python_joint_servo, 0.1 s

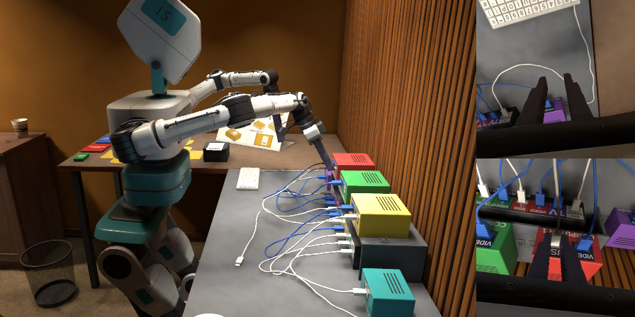R joints 106 -8 -107 55 88 -70 64, 640 71 167, 49 1 -87, -1 100 0, 16. L joints 120 67 -108 107 97 -87 34, 469 340 187, 21 -2 -98, 9 100 0, 30. Torso joints 312. Base. Camera 453 -1187 634, -10 94 -33, 99 10 -2
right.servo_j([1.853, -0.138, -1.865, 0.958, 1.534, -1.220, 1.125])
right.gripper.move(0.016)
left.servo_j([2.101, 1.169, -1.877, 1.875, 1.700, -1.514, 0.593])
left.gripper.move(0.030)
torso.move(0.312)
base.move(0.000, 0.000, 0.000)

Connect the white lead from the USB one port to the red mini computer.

right.servo_j([1.851, -0.143, -1.862, 0.948, 1.541, -1.229, 1.116])
right.gripper.move(0.026)
left.servo_j([2.102, 1.170, -1.877, 1.876, 1.700, -1.514, 0.594])
